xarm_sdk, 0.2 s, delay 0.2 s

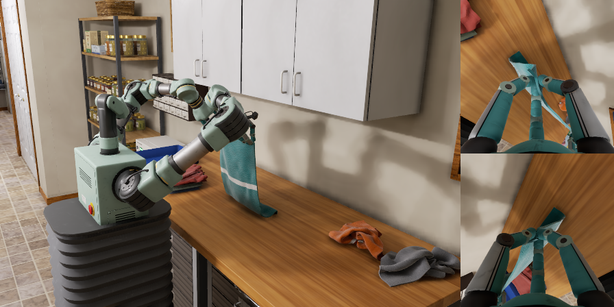R 546 -119 344, 64 0 -77, -77 0 -64, 0, tips 0 -10 148, 5 3 147, -5 6 147. L 546 130 344, 64 1 -77, 77 0 64, 0, tips 0 9 147, 5 -6 147, -5 -5 147. Base. Camera -418 -1452 765, 53 80 -28, 84 -55 1
right.set_servo_cartesian([546.4, -118.8, 343.6, -140.3, 0.0, -89.8])
right.set_gripper_position(0)
right.move_thumb(0.0, -10.1, 147.5)
right.move_index(4.6, 3.5, 147.3)
right.move_middle(-5.1, 5.9, 147.4)
left.set_servo_cartesian([545.8, 129.6, 344.2, 140.3, -0.1, 90.4])
left.set_gripper_position(0)
left.move_thumb(0.0, 9.0, 146.5)
left.move_index(5.3, -5.6, 146.5)
left.move_middle(-4.8, -5.3, 146.7)
base.move(0.0, 0.0, 0.0)

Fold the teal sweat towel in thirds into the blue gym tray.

right.set_servo_cartesian([500.0, -119.0, 295.2, -147.2, 0.0, -89.8])
right.set_gripper_position(160)
right.move_thumb(0.0, 14.3, 132.9)
right.move_index(-21.6, -13.0, 124.5)
right.move_middle(21.4, -12.1, 124.1)
left.set_servo_cartesian([499.4, 129.8, 296.0, 147.2, -0.1, 90.1])
left.set_gripper_position(146)
left.move_thumb(0.0, -13.1, 132.7)
left.move_index(-19.7, 11.3, 125.5)
left.move_middle(21.2, 12.3, 124.2)
base.move(-0.1, 0.0, 0.0)
